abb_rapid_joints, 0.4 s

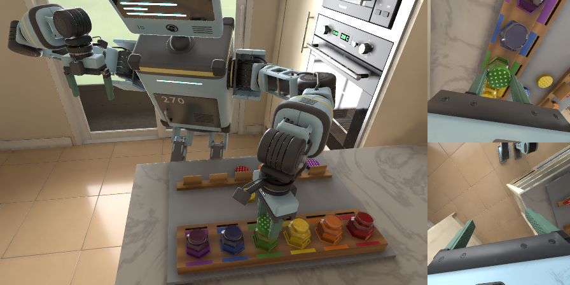R joints 156 53 -89 123 -55 102 -106, 360 -223 255, 0 0 -100, 0 100 0, 110. L joints 135 40 -105 65 102 -90 142, 632 347 109, 0 0 -100, -88 -47 0, 48. Torso joints 367. Base. Camera 1033 298 608, -80 -16 -58, -19 98 0
T_ROB_R: MoveAbsJ [155.9,53.0,-89.2,122.5,-55.2,102.4,-106.4], vmax, fine, tool0;
T_ROB_R: g_MoveTo 110.0;
T_ROB_L: MoveAbsJ [134.6,39.9,-104.7,65.0,102.2,-89.9,141.6], vmax, fine, tool0;
T_ROB_L: g_MoveTo 47.6;
Set_torso [367.0];
Set_base [0.0,0.0,0.0];

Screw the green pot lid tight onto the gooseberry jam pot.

T_ROB_R: MoveAbsJ [155.6,53.1,-89.3,122.6,-55.5,102.2,-106.5], vmax, fine, tool0;
T_ROB_L: MoveAbsJ [133.3,40.1,-104.7,65.4,101.7,-88.8,130.0], vmax, fine, tool0;
T_ROB_L: g_MoveTo 37.8;
Set_torso [368.8];
Set_base [-0.1,0.1,0.0];
